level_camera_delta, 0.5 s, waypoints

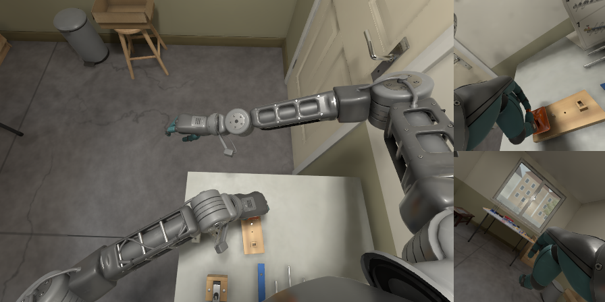R -160 610 287, -57 82 7, -82 -57 9, 24, tips 15 20 124, 15 74 125, 7 43 74, -10 40 66. L 78 667 59, 5 100 2, -97 6 -25, 0, tips 18 -35 106, 19 -55 108, 7 -44 63, -10 -42 56. Base. Camera 729, 0 93 36, 100 0 0

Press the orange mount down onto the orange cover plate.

R500500501500500500499t500500500i500500500m500500500r500500500 L501506501500500500500t500495498i501504498m500500500r500501500 B500500500
